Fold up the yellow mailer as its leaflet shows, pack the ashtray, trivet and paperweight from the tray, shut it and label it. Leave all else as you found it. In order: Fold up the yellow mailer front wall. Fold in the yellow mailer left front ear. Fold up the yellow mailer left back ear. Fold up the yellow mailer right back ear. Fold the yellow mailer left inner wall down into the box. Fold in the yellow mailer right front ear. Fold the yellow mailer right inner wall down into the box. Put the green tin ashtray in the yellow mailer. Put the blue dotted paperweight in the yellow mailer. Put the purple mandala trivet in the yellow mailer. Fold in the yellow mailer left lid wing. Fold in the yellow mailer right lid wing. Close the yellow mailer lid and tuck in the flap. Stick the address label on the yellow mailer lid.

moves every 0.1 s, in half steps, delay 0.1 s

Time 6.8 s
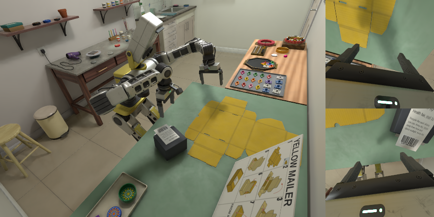C539 R494637420500600500452500413110e432594385 L566641478517598490421520557110e554604553

hold
hold
hold
hold
hold
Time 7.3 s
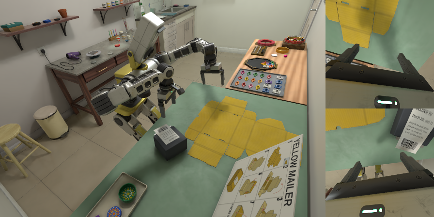C539 R494637420500600500452500413110e431594385 L566640478518598490421520557110e553604553

hold
R504500504502502500500
R507502512506504498500
R513504523512508497500
R518504531518512497500e506498500
R524502539522514497500e510496502
R530500546528518497500e512498503
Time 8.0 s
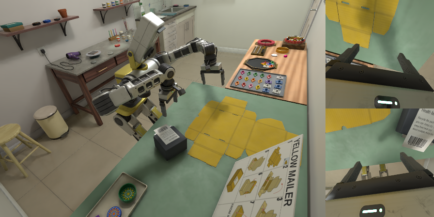C539 R497638425502599510446510417110e433593385 L566640477518598490421520557110e553604553

R533500554532524498500e514500501
R541496560538528498500e516500501
R547490564542532498500e518500503
R555482567546538500500e518500503
R563474567550544502500e522502503
